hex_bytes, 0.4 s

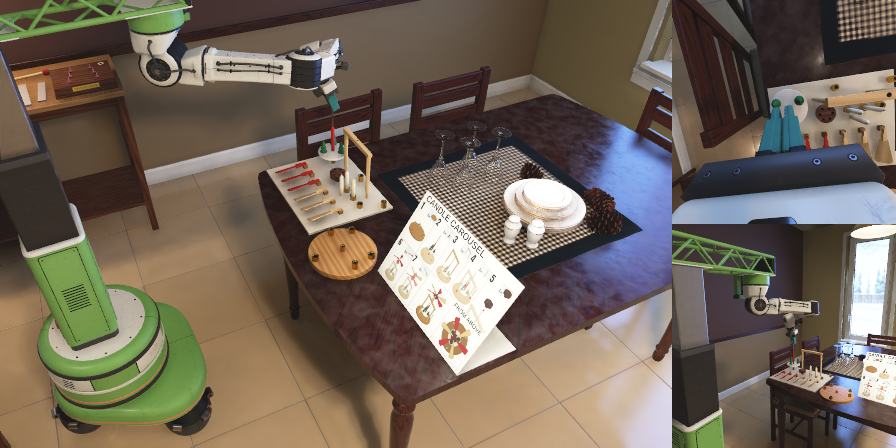R -7 1014 1828, 32 93 17, 46 0 -89, 5. Base. Camera 1264, 0 65 76, 100 0 0

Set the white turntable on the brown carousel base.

6D594F4F0800800800FFF800800800
